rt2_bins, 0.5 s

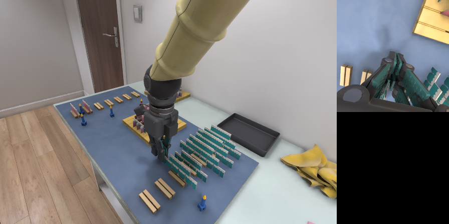R 581 -194 856, -1 0 -100, 85 -53 -1, 1. Camera 232 -288 1229, 83 18 -53, 25 -97 6

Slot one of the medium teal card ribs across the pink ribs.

0 128 128 160 128 128 128 255
